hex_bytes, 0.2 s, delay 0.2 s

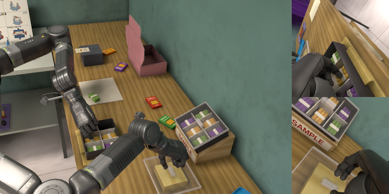R 120 772 697, 3 100 1, 94 -4 33, 26, tips 15 26 125, 24 67 126, 7 67 125, -10 40 66, -22 39 60. L -187 805 882, 33 92 20, -36 -8 93, 24, tips 15 -20 125, 15 -75 125, 6 -44 74, -10 -40 66, -21 -39 60. Base. Camera 853, 2 58 81, 100 -4 0

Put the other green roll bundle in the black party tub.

7FB7FF801800800800BA58008008008008008008008008008008008008008008007698EE73E83584F926BF8800800800800800800800800800800800800800800800800800800
